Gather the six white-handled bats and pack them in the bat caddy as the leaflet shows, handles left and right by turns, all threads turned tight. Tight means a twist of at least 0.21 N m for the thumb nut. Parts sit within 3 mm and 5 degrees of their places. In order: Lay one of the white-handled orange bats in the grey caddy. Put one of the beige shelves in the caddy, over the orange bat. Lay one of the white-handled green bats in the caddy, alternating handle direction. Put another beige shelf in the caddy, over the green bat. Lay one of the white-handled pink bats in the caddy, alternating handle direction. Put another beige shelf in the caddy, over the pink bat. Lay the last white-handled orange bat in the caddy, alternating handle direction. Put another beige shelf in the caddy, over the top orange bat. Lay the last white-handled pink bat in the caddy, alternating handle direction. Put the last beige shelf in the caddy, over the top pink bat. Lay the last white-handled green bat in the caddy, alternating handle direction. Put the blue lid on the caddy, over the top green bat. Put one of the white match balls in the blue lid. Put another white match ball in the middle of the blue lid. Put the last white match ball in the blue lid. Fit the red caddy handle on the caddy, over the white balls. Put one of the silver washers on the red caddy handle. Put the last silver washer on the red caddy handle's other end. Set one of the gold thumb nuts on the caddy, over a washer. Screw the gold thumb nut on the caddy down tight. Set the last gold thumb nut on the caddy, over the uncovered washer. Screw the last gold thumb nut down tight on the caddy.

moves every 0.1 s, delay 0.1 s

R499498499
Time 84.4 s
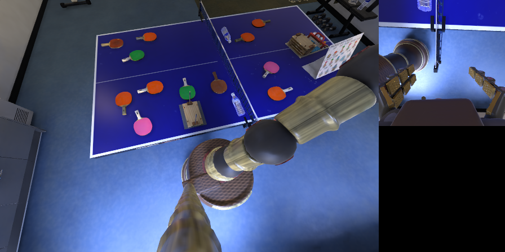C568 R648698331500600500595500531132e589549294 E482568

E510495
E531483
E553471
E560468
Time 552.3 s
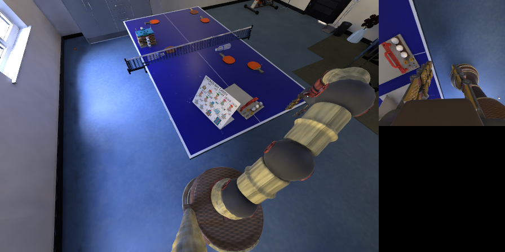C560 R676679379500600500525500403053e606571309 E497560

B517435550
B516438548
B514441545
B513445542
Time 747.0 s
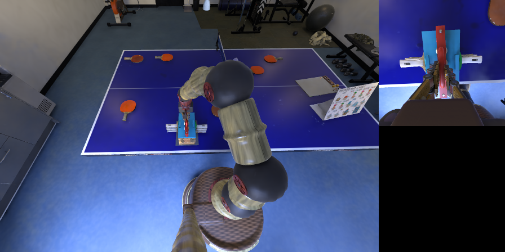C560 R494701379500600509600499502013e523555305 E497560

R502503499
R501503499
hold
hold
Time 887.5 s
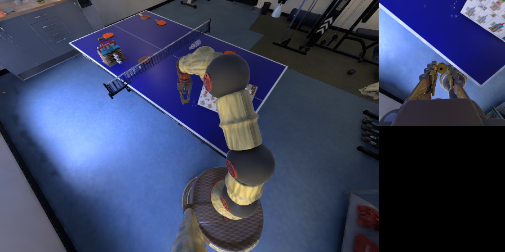C561 R493678402500600500600500505025e527557313 E497560

B519561485
B519563485
B520565485
B520567484
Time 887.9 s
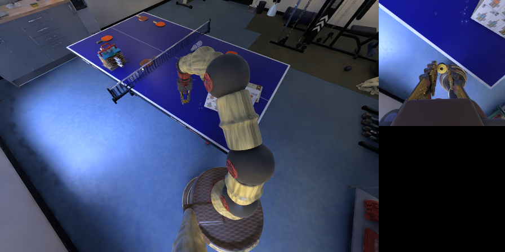C561 R493678402500600500600500505025e527557313 E497560

B521569483
B522570483
B522571483
B522572483
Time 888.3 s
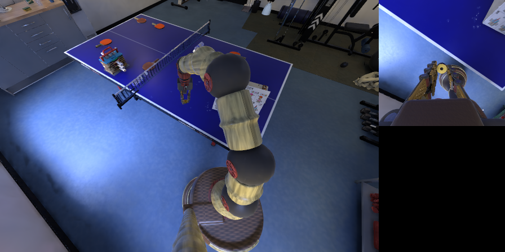C560 R493678402500600500600500505025e528557313 E497560

B522572483
B522572483
B522572483
B522572483
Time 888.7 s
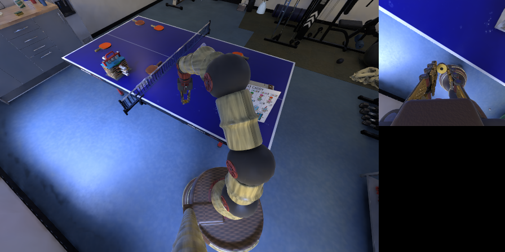C561 R493678402500600500600500505025e528557313 E497560

B521571483
B521569483
B521567484
B520566485
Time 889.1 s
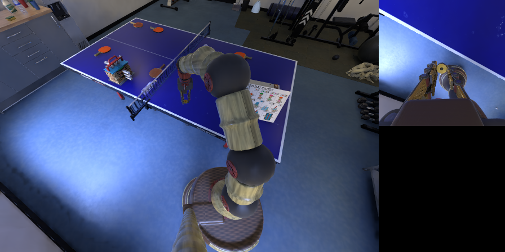C560 R493678402500600500600500505025e528557313 E497560

B519564485
B519561485
B518559486
B517556487
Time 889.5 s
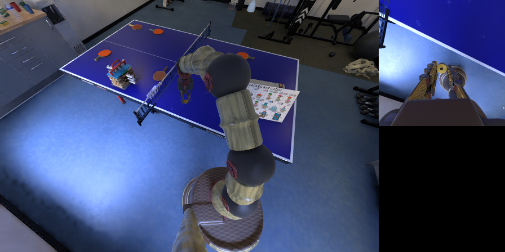C561 R494678402500600500600500505025e528557313 E497560

B516552487
B515549488
B513546489
B512542490
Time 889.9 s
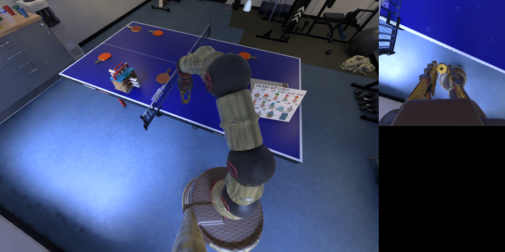C561 R494678401500600500600500505025e527557313 E497560

B511537491
B510533492
B509529493
B508525494
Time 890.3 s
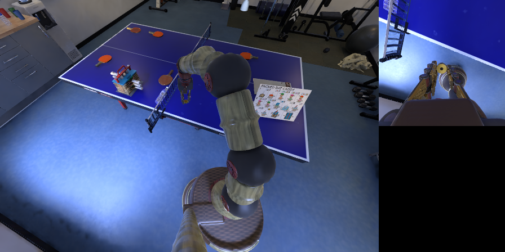C561 R494678401500600500600500505025e527557313 E497560

B506520495
B504515496
B503510498
B502505499
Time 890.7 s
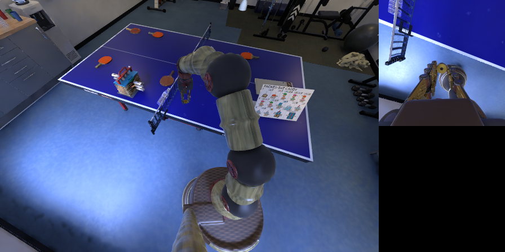C561 R494678401500600500600500505025e526557313 E497560

hold
hold
hold
hold
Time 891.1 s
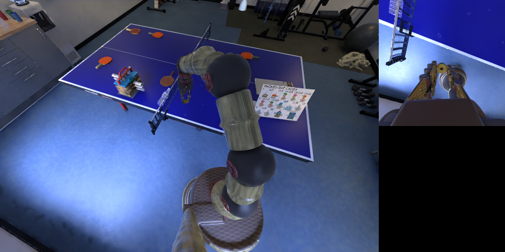C561 R493678401500600500600500505025e525557314 E497560

hold
B501502499
R502498499 B502507498
B503512497
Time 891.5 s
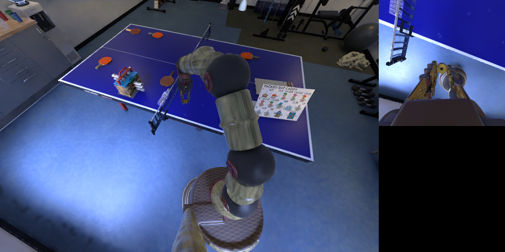C560 R493678402500600500600500505025e524557314 E497560

B505516496
B507521495
B509526493
B510530492
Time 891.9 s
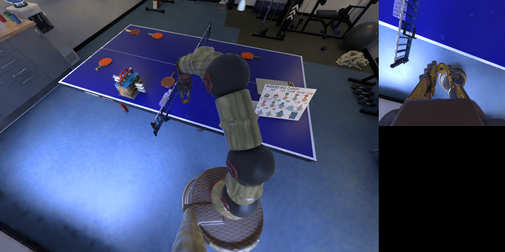C560 R492678402500600500600500505025e525557314 E497560

B511535491
B512539490
B514543489
B515547488
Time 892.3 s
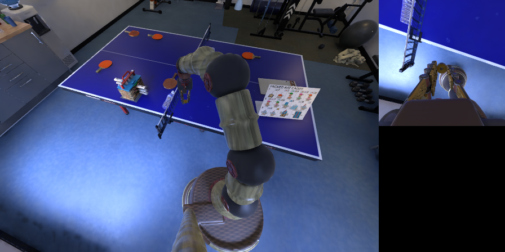C560 R493678402500600500600500505025e526557314 E497560

B516550487
B518554486
B519557485
B520560485
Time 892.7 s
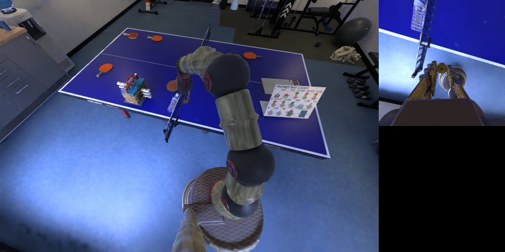C560 R493678402500600500600500505025e527557313 E497560

B520562484
B521564483
B522566483
B523568482
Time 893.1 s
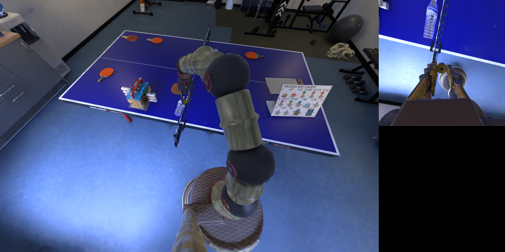C560 R493678402500600500600500505025e527557313 E497560

B523570482
B523571482
B524571482
B524572481
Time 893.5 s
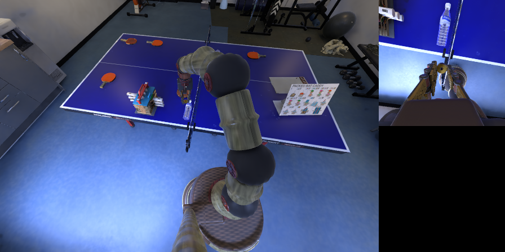C561 R493678402500600500600500505025e528557313 E497560

B524572481
B524571481
B523570482
B523570482
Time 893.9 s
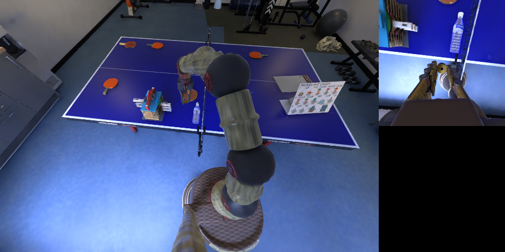C561 R493678402500600500600500505025e528557313 E497560

B523569482
B522567483
B521565483
B521563483
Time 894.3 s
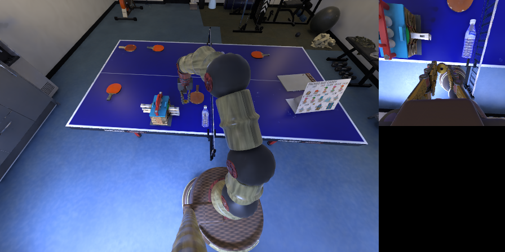C561 R494678402500600500600500505025e528557313 E497560

B520560484
B519557485
B518555486
B516551487
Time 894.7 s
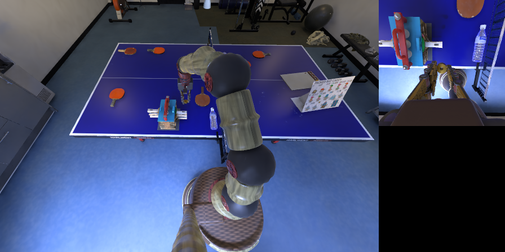C561 R494678402500600500600500505025e528557313 E497560

B515547488
B514544489
B513540490
B512536491
